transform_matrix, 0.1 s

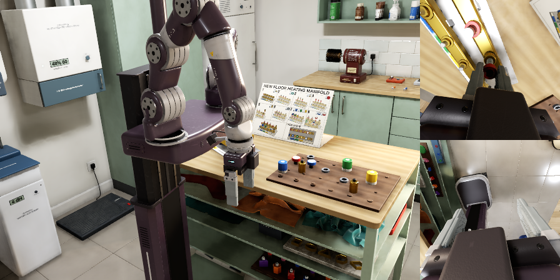R 329 -248 269, 0 0 -100, 0 -100 0, 94. L -122 651 167, -1 1 -100, 93 36 0, 24. Base. Camera 693 -1024 759, -46 81 -37, 88 48 -6
right matrix: 1.000 0.000 -0.001 0.329 0.000 -1.000 -0.001 -0.248 -0.001 0.001 -1.000 0.269; gripper: 0.094
left matrix: -0.361 0.932 -0.006 -0.122 0.932 0.361 0.006 0.651 0.008 -0.003 -1.000 0.167; gripper: 0.024
base: 0.000 0.000 0.000

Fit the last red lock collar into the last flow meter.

right matrix: 1.000 0.000 -0.001 0.329 0.000 -1.000 0.000 -0.248 -0.001 0.000 -1.000 0.269
left matrix: -0.361 0.932 -0.006 -0.122 0.932 0.361 0.008 0.652 0.010 -0.003 -1.000 0.166; gripper: 0.000
